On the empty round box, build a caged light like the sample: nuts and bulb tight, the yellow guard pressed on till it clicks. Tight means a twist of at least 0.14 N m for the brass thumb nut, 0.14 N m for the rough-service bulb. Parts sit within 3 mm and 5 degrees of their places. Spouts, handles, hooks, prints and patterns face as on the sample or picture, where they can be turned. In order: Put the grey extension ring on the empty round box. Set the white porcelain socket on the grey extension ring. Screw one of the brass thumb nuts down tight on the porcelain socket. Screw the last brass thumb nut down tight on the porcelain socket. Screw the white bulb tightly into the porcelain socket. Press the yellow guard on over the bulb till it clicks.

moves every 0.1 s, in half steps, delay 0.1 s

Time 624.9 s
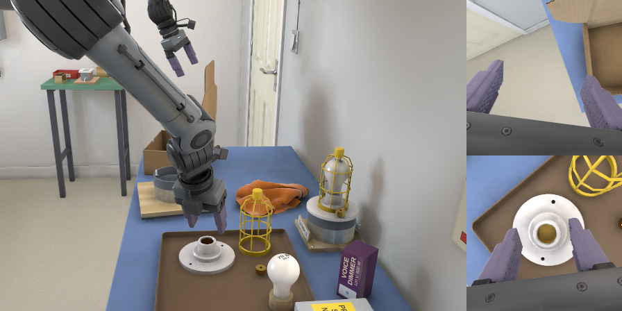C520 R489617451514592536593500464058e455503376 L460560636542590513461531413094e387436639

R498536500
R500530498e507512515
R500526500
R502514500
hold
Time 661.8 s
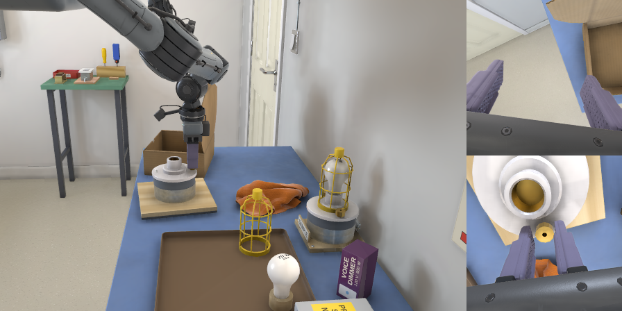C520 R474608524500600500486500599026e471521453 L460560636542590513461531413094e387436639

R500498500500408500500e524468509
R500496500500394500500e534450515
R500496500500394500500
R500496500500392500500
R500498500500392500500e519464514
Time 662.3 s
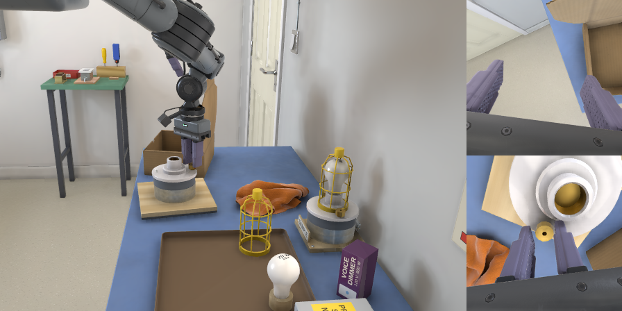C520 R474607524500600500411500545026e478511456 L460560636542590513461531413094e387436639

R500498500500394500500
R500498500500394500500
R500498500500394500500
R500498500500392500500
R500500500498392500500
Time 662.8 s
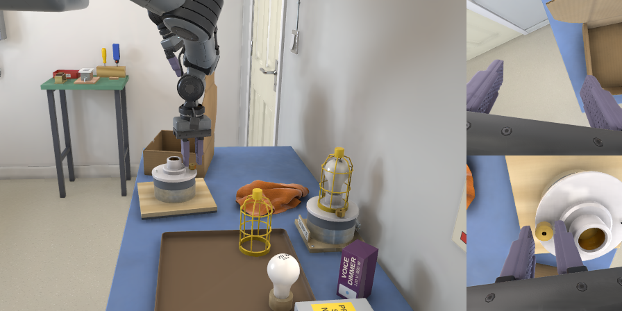C520 R474607524500600500416500446026e482502460 L460560636542590513461531413094e387436638

R500502502498394500500
R500502500500394500500
R500502498500392502500e504478511
R502502500500392502500e501492506
R500502502500392500500e498502502
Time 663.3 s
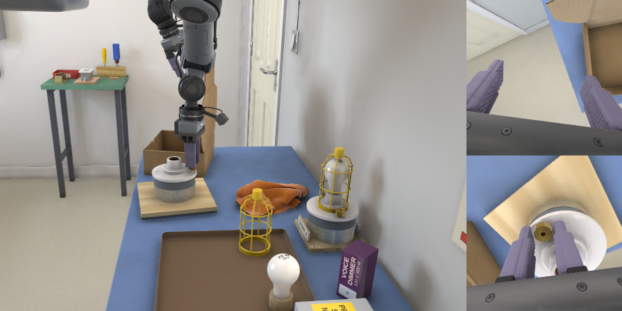C520 R474608524500600500503500400026e483495465 L460560636542590513461531413094e387436638

R500502500500394500500e499506496
R500502500500400500485e500504498
R500502500500432500500
R498500500500476500500
R500500498500536500500
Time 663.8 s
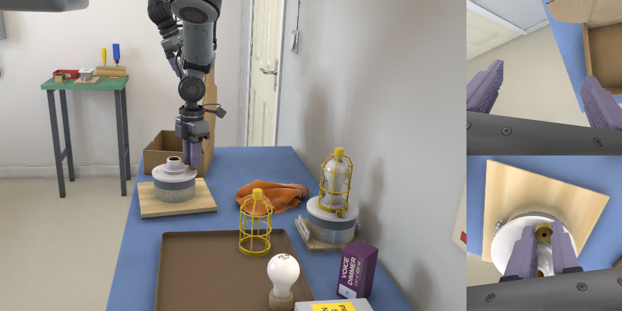C520 R474608524500600499567500426020e483496465 L460560636542590513461531413094e387436638

R500500500500586500500
R500500500500604500500
R500500500500608500500
R500500500500608500500
R500500500500608500500
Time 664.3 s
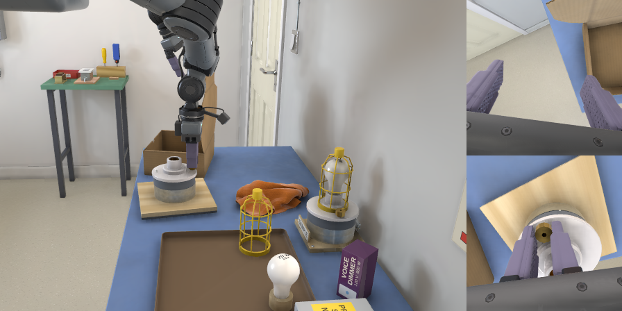C520 R474608524500600499480499402020e480506459 L460560636542590513461531413094e387436638

R500500500500606500500
R500500500500606500500
R500500500500608500500
R500500500500608500500e485526489
R500500500500606500500
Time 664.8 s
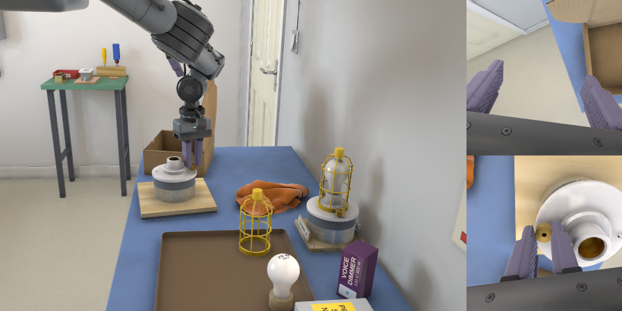C520 R474608524500600499406499467020e476515456 L460560636542590513461531413094e387436638

R500500500500606498500e492512493
R500500500500608498500e500500498
R500500500500608500500e500500498
R502500500500608500500e500500498
R500500500500606498500
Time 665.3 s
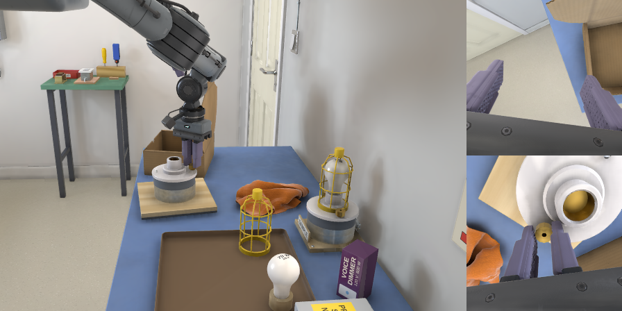C520 R474608524500600500423500564020e474516455 L460560636542590513461531413094e387436639

R500500500500606498500e487520495
R500500500500602500510
R500500500500568500506
R500498500500524500500
R500498500500468500500
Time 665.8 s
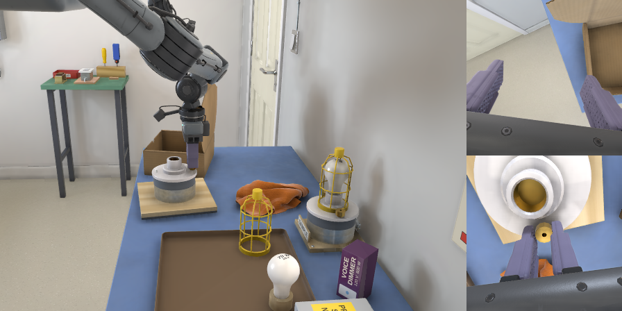C520 R474608524500600500483500599020e471521454 L460560636542590513461531413094e387436638

R500496500500420500500e520472506
R500496500500402500500e534452513
R500494500500400500500
R500494500500400500500
R500496498498400500500e517466513
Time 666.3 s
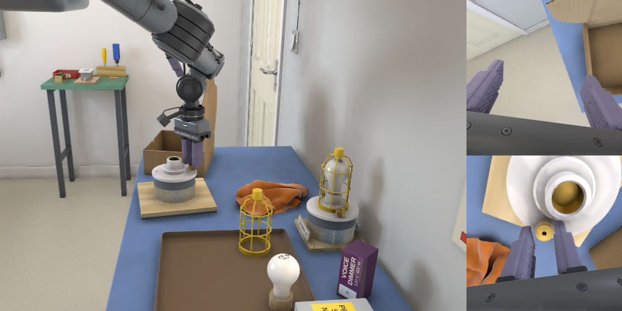C520 R474607524500600500414500551026e477512456 L460560636542590513461531413094e387436638

R500498500498400500500
R500498500500400500500
R500500500500400502500
R502500500500400500500
R500502500500400500500
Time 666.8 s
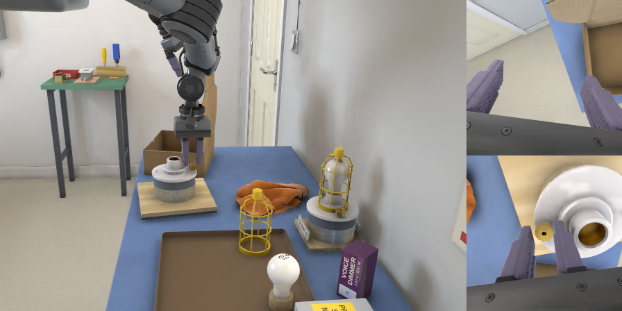C520 R474607524500600500409500458026e481503460 L460560636542590513461531413094e387436638

R498502500500400500500
R500502500500400500500
R502502500500400500500
R500502500500400500500e503478516
R500502500500406500485e501490506
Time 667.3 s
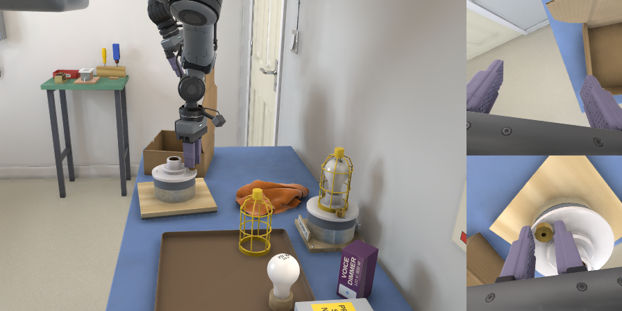C520 R474608524500600500483500401026e483496465 L460560636542590513461531413094e387436638

R500502500500436500500
R500500500500470500500
hold
hold
hold
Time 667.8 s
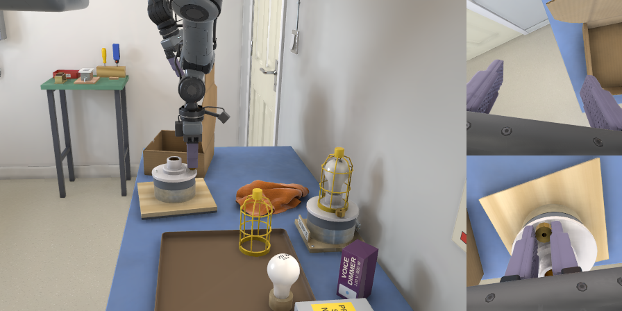C520 R474608524500600500514500401020e483495465 L460560636542590513461531413094e387436638

hold
R500500500500544500500
R500500500500588500500
R500500500500604500500
R500500500500604500500
R500500500500604500500
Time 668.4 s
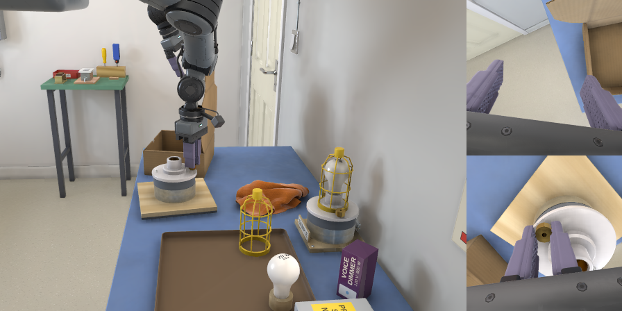C520 R474608524501600500444500417020e481503461 L460560636542590513461531413094e387436638

R500500500500606502500
R500500500500606502500
R500500500500604500500e487528486
R500500500500604500500
R500498500500602500500
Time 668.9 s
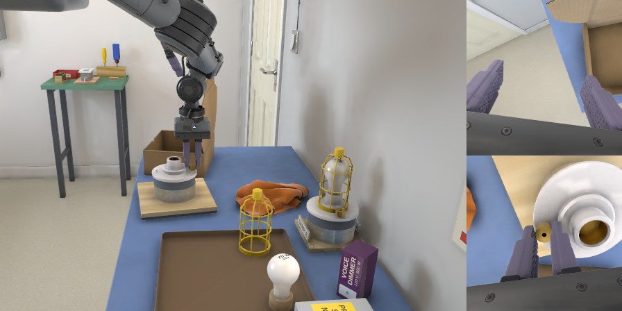C520 R474608524500600500400500504020e477512456 L460560636542590513461531413094e387436638

R500498500500590500500
R500498500500578500500
R500498500500566500500e495508497
R500498500500556500500e504494501
R500498500500546500500
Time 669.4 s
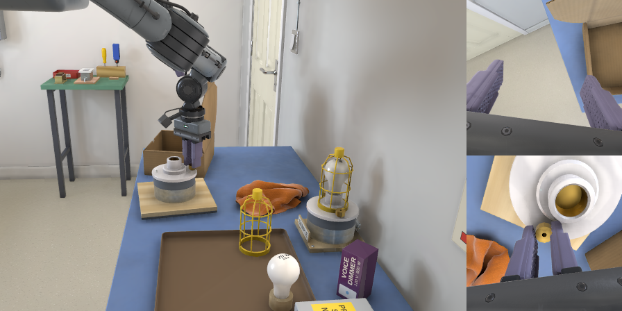C520 R474608524500600500427500569020e475516455 L460560636542590513461531413094e387436638

R500498500500536500500
R502498500500520500500
hold
R502498500500502500500
hold
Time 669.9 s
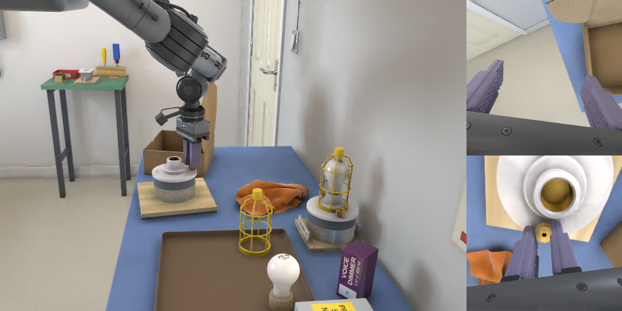C520 R474608524500600500440500580020e474517455 L460560636542590513461531413094e387436638

R500498500500504500500
R500498500500526500500
R500498500500548498500e495506497
R502498500500536498500
R502498500500512500500
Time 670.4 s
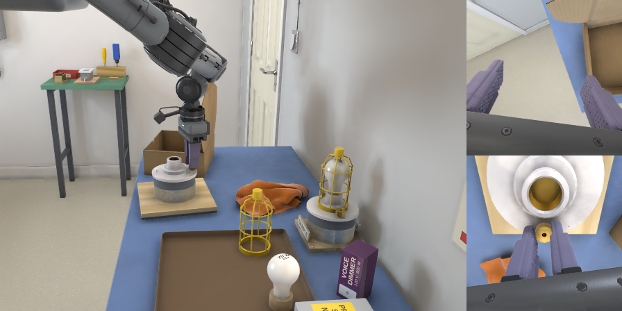C520 R474608524500600500461500592020e473518454 L460560636542590513461531413094e387436639

hold
hold
R502498500500522500500
R502496500500542500510
R502496500500536500507
hold
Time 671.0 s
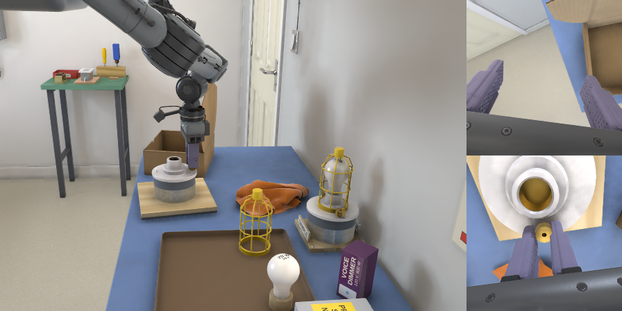C520 R474608524500600500480500598020e472520454 L460560636542590513461531413094e387436639

R502496500500478500500
R498498500500442500500
R498500500500428500500
R500502500500430500485
R500502500500452500500
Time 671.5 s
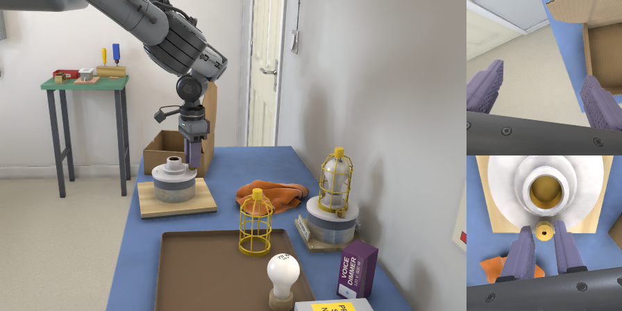C520 R474608524500600500444500583022e474517455 L460560636542590513461531413094e387436639

R500500498500478500500
R500500500500504500500
R500500500500520500500
R502500500500516500500
hold
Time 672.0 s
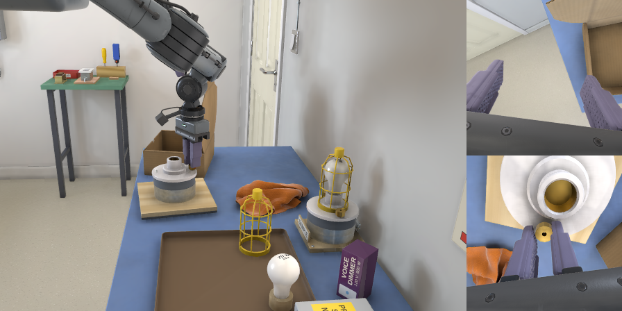C520 R474608524500600500438500578021e474517454 L460560636542590513461531413094e387436639

hold
R502500500500530500500e498502500
R502500500500556498500
R502500500500564498500
R502500500500560500500
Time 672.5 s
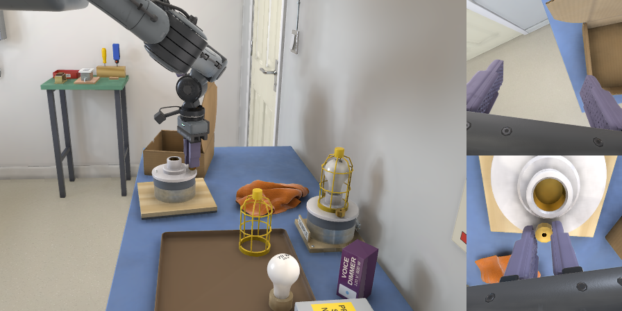C520 R474608524500600500462500592020e472519454 L460560636542590513461531413094e387436639

R500502498500536500500
hold
hold
R500500500500502500510
R500500500500502500507
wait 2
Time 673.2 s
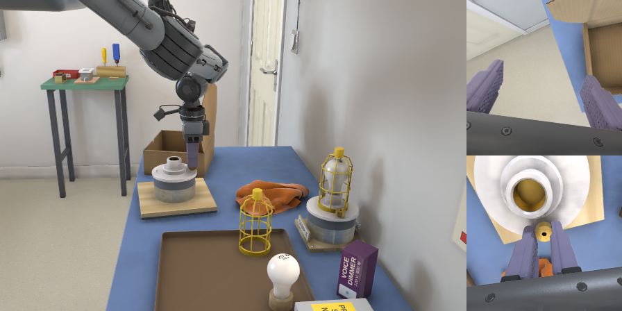C520 R474608524500600500483500599020e471521454 L460560636542590513461531413094e387436639

hold
R500500500
R500500500500492500500
R500500500500454500500
R500498500500416500500
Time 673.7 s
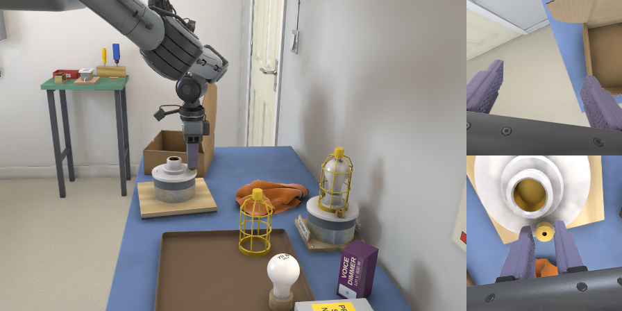C520 R474608524500600500476500597027e472520454 L460560636542590513461531413094e387436639

R500498500500400500500e522468510
R500500500500396500500
R500500500500396500500
R500502500498402500485
R500502500498434500500
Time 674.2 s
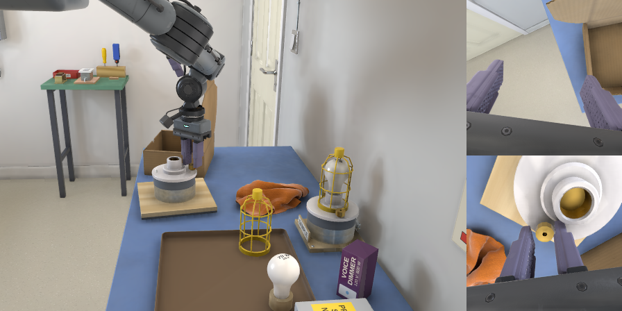C520 R474608524500600500407500537027e477512456 L460560636542590513461531413094e387436639

hold
R500500498500530500500
R500500500500574500500e492518490
R500500500500594500500
R500500500500592500500
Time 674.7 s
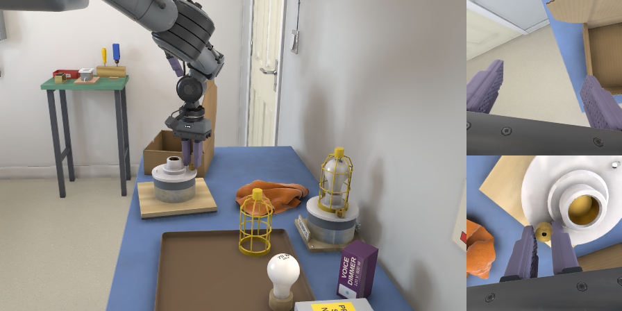C520 R474608524500600499414500551021e476515456 L460560636542590513461531413094e387436638

R500500500500556500500
R500500500500518500500
hold
hold
R500500500500530500500
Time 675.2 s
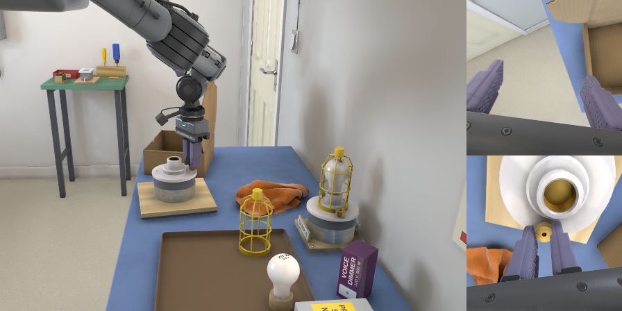C520 R474608524500600499436500577020e474517455 L460560636542590513461531413094e387436638

R500500500500556500500
R502500500500566500500
R502500500500564500510
R502500500500546500507
hold
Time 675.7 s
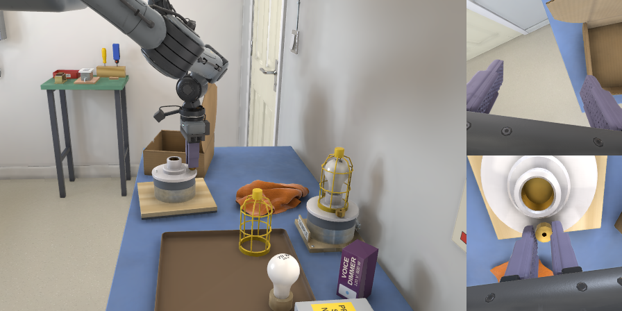C520 R474608524500600499478500598021e471521454 L460560636542590513461531413094e387436638

R500500500500468500500e510486500
R498498500500420500500
R500498500500400500500
R500500500500396500500
R500500500500396500500e520468508
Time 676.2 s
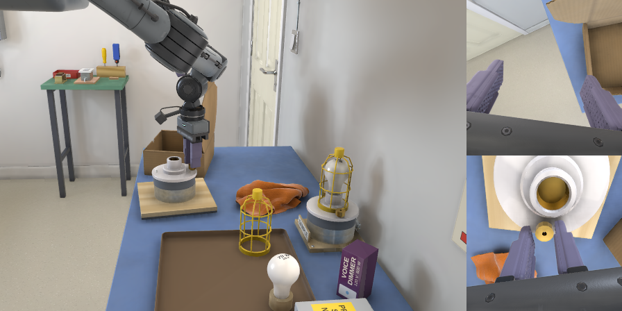C520 R474608524500600499430500572027e475516455 L460560636542590513461531413094e387436638

R500502500500402500484
R500502500500434500500
hold
R500502498500526500500
R500502498500566500500
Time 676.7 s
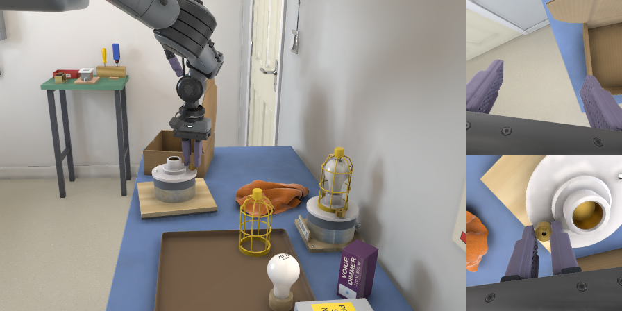C520 R474608524500600500403500524020e477512456 L460560636542590513461531413094e387436638

R500502500500586500500
R500502502500586500500e487520495
R500502498500554500500
R499502496500520500500
hold
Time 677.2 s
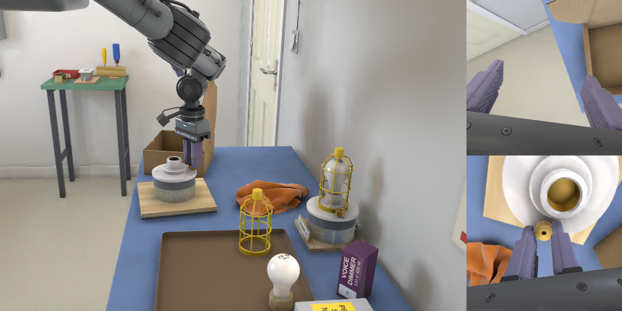C520 R474608524500600500433500574021e475516455 L460560636542590513461531413094e387436639

hold
R497502497498532500500
R497502497498560500500
R497502497500570502500
R500502498500566500510
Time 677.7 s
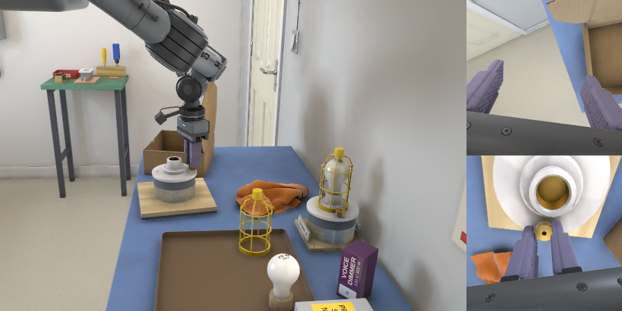C520 R474608524500600500457500590020e473519454 L460560636542590513461531413094e387436638

R500502500500550500507
R502502500500522500500
R500500498500472500500
R498498500500428500500e518476506
R500496502500410500500e532454514
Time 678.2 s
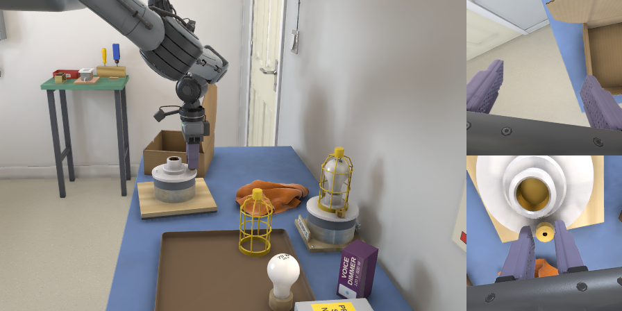C520 R474608524500600500465500594027e473519454 L460560636542590513461531413094e387436638

R502496502500406500500
R500498500500404500500e521464514
R498500498498404500500
R500500500498406500500
R500502500500406502500
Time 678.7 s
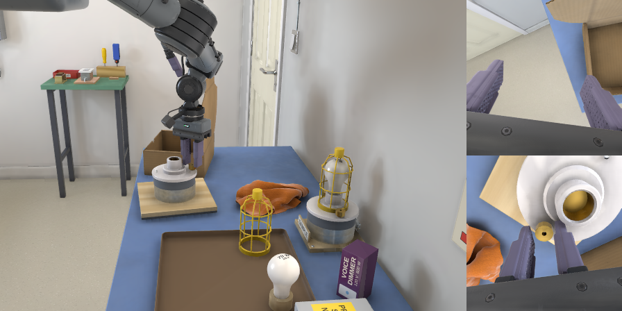C520 R474607524501600499404501529027e479508458 L460560636542590513461531413094e387436638

R500502500500406502500
R500502500500412500484
R500502500500440500500
R500500500
R502498500500530500500
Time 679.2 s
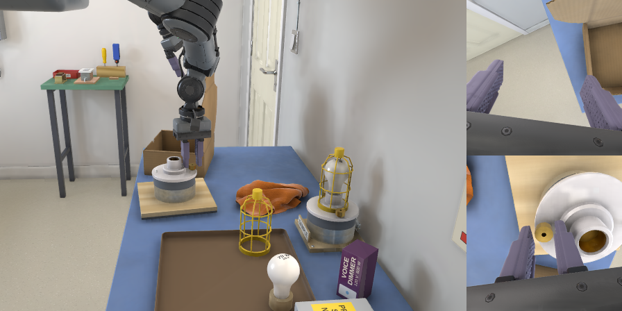C520 R474608524500600500409500459027e481504460 L460560636542590513461531413094e387436638

R500500500500576500500
R500500500500596500500
R500500500500598500500
R500500500500588500500
R501500504500578500500e489520494
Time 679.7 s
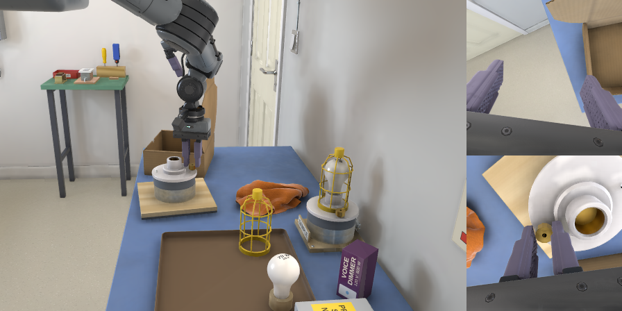C520 R474608524500600500404500530020e477512456 L460560636542590513461531413094e387436638

R503502503500566500500
R502502502500558498500
R502502500502550498500
R500500500502540500500
R500500498500524500500
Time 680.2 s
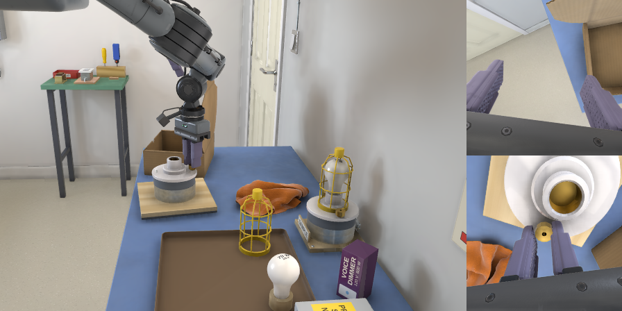C520 R474608524500600500434500575021e475516455 L460560636542590513461531413094e387436639

hold
hold
R502500500500528500500
R502502500500554500500
R502502500500562500500
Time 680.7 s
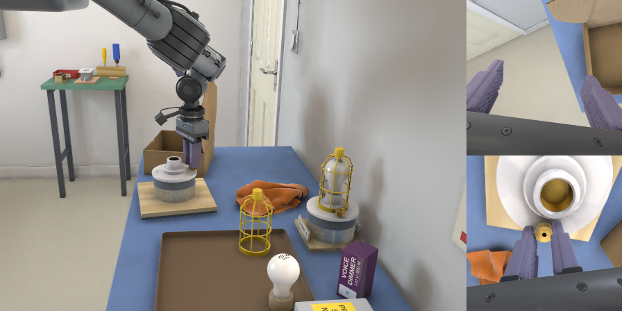C520 R474608524500600500450500587021e474518454 L460560636542590513461531413094e387436638

R504502499500558500510e492510500
R502502500500540500507
hold
R500500498500466500500
R500498498500418500500
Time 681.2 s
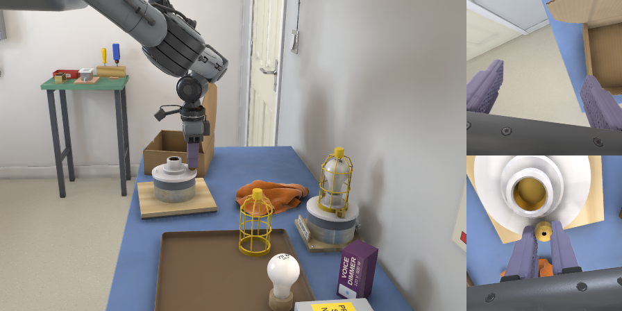C520 R474608524500600500478500598027e473518454 L460560636542590513461531413094e387436639

R498496502500396500500
R498498502500392500500
R500498500500394500500e521464512
R500496500500394500500
R500496500500394500500
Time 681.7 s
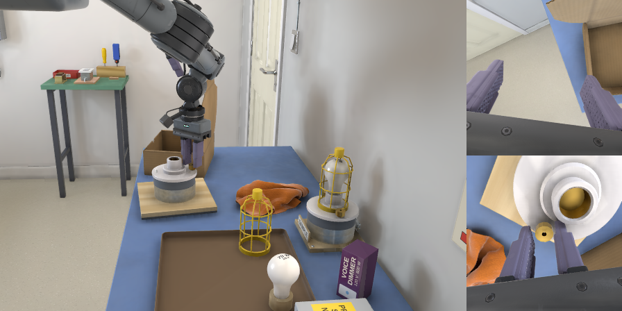C520 R474607524500600500407500536027e478510457 L460560636542590513461531413094e387436639

R498498500500392500500
R500498500500392500500e516464517
R500500500500392500500
R502500500500394500500
R500500500500394502500
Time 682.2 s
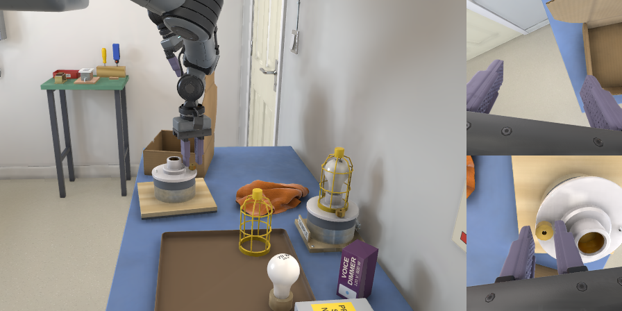C520 R474607524500600500422500438027e482501461 L460560636542590513461531413094e387436638

R500502500498392500500e507458525
R500504500500392500500e504474520
R500502500500394500500e501494506
R500502498500394500500e499506496
R500502500500392500500e498504500
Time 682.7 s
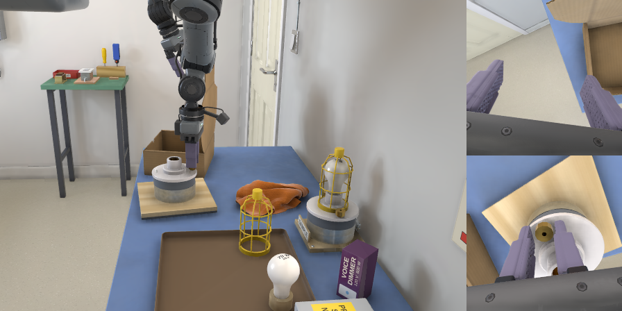C520 R474608524500600500513500401027e483496464 L460560636542590513461531413094e387436638

R500502500500400500484e498502502
R500502500500432500500
R500502500500476500500
R500500502500532500500
R500500500500578500500
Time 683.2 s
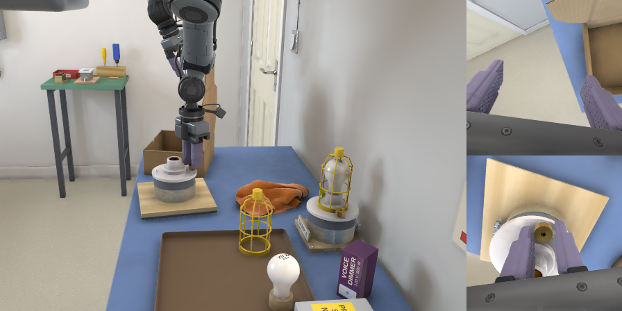C520 R474608524500600500564500423027e482497464 L460560636542590513461531413094e387436639

R500500498500596500500
R500500500500598500500
R500500502500598500500
R502500500500600500500
R502500500500600500500
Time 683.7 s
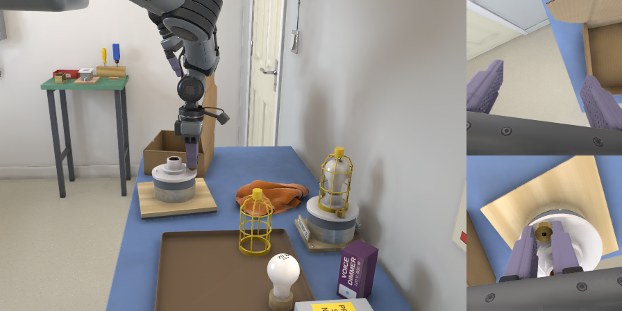C520 R474608524500600500480500402021e480506459 L460560636542590513461531413094e387436639

R500500500500600500500
R500500500500600498500
R500502500500602498500
R502502498500602500500e486524493
R501502496500598500500
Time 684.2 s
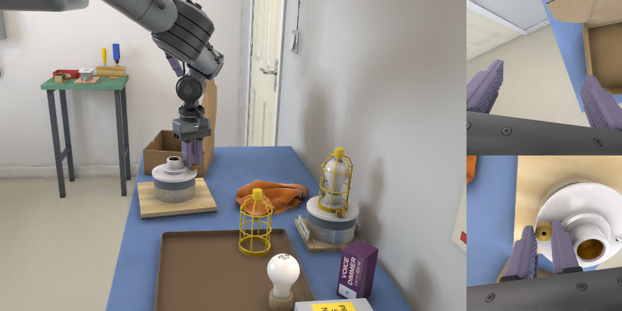C520 R474608524500600500408500460020e476515455 L460560636542590513461531413094e387436639

R500502500500588500500e491514498
R500502502500580500500e498504500
R500502502500570500500e500500500
R500500500500558500500e502496502
R500500500500548500500
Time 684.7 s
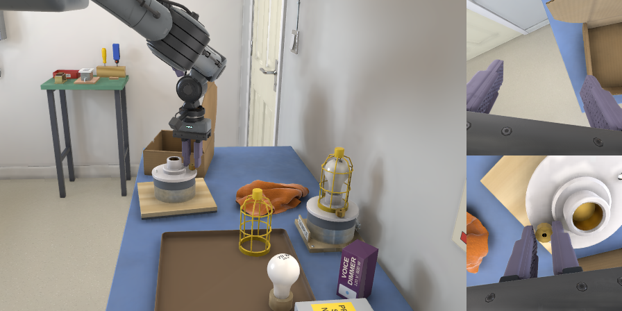C520 R474608524500600500406500533020e475516455 L460560636542590513461531413094e387436638

R500500502500538500500
R502500502500522500500
hold
hold
R502500500500504498510
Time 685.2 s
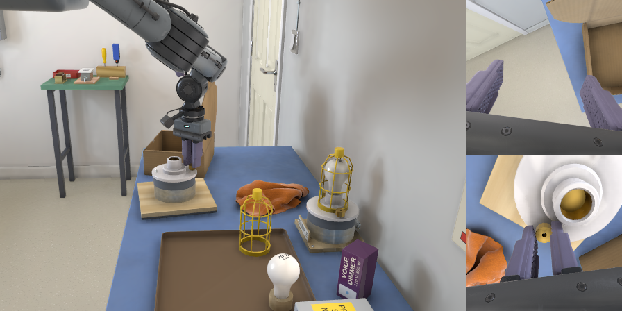C520 R474608524499600499415500552020e474517455 L460560636542590513461531413094e387436638

R502500500500504498507
hold
R502500500500502500500
hold
hold
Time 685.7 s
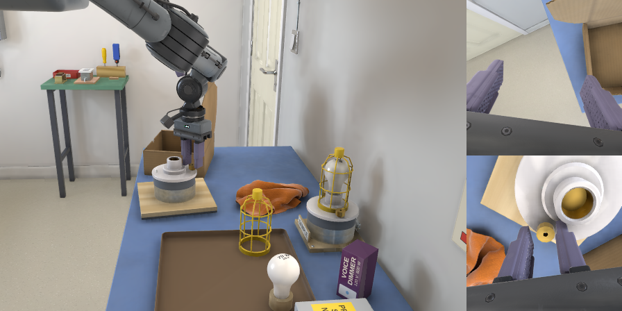C520 R474608524500600499415500553027e474517455 L460560636542590513461531413094e387436638

hold
hold
R498480500500496500500e515478501
R500460500500486500503e529456502
R509444492500460500500e547424500
R514438479500436500500e557394498
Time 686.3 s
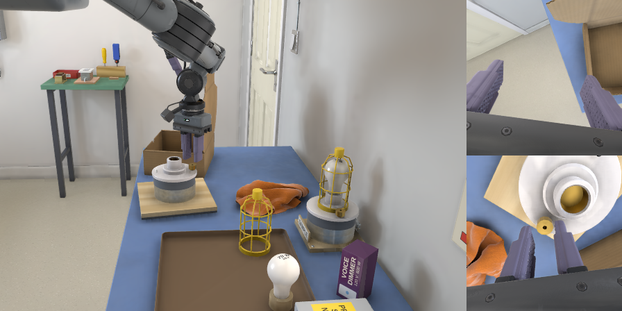C520 R474600524500600500408500540027e480508455 L460560636542590513461531413094e387436639

R528448459500422500500e551396479
R537464441500418500500e536424458
R544478427498416500500
R551486422498416500500
R552488419500418502500e513466426
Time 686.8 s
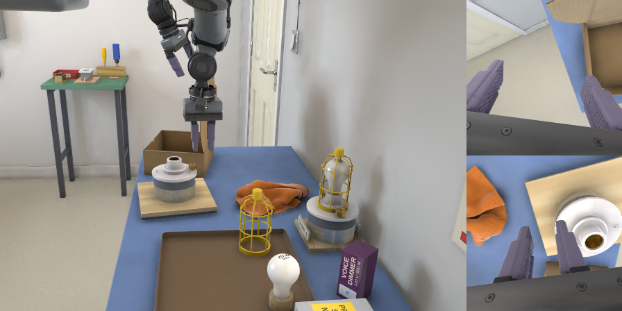C520 R485591507501600500407501464030e490487443 L460560636542590513461531413094e387436638

R552488417500418502500
R552490417500416500500
R554490419500416500500
R552490419500416500500
R552488419500416500500e496452452
